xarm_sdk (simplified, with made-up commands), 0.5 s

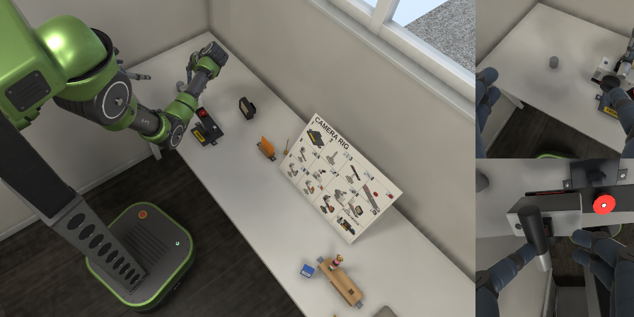R 550 3 1046, -22 21 -95, -36 -92 -12, 38, tips 0 -28 145, 12 27 147, -12 27 147. L 409 177 1131, 76 11 -64, 14 -99 0, 120, tips 0 70 145, 12 -68 147, -12 -68 147. Base. Camera -137 -771 2124, 41 33 -85, 62 -78 0
right.set_servo_cartesian([550.1, 3.2, 1046.1, -172.8, 15.9, -19.3])
right.set_gripper_position(257)
right.move_thumb(0.0, -28.4, 145.1)
right.move_index(11.5, 27.0, 146.7)
right.move_middle(-11.5, 26.6, 146.8)
left.set_servo_cartesian([408.6, 176.7, 1130.7, -179.9, -50.1, 7.9])
left.set_gripper_position(810)
left.move_thumb(0.0, 69.5, 145.0)
left.move_index(11.5, -67.8, 146.8)
left.move_middle(-11.5, -67.6, 146.8)
base.move(0.0, 0.0, 0.0)

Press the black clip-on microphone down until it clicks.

right.set_servo_cartesian([545.1, -3.3, 1051.0, -173.9, 16.7, -19.7])
right.set_gripper_position(242)
right.move_thumb(0.0, -25.6, 147.1)
right.move_index(11.5, 26.5, 146.3)
right.move_middle(-11.5, 26.4, 146.4)
left.set_servo_cartesian([411.6, 176.4, 1129.8, -179.7, -50.0, 7.8])
left.set_gripper_position(811)
left.move_thumb(0.0, 69.3, 145.1)
left.move_index(11.5, -67.4, 147.4)
left.move_middle(-11.5, -67.5, 147.4)
base.move(-0.1, -0.1, 0.0)
